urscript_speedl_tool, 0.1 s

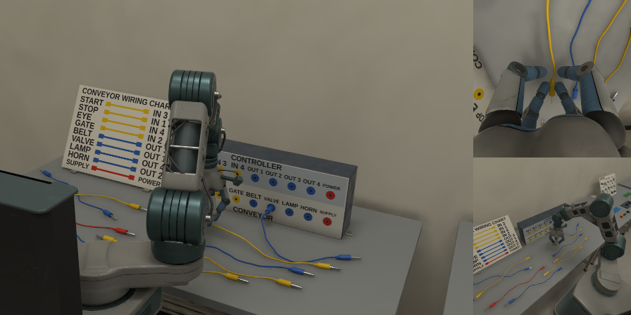R -54 759 1386, 0 100 0, -94 0 -34, 27, tips 0 -26 158, 27 0 158, 0 20 160, -18 0 159. Base. Camera 1625, 2 38 92, 100 -5 0

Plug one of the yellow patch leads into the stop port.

speedl(in_tool([-0.140, 0.047, -0.091, 0.00, 0.00, 0.00]), a=5)
rq_move(236)
set_thumb([0.000, 0.000, 0.000])
set_index([0.000, 0.000, 0.000])
set_middle([0.000, 0.000, 0.000])
set_ring([0.000, 0.000, 0.000])
set_base([0.000, 0.000, 0.00])
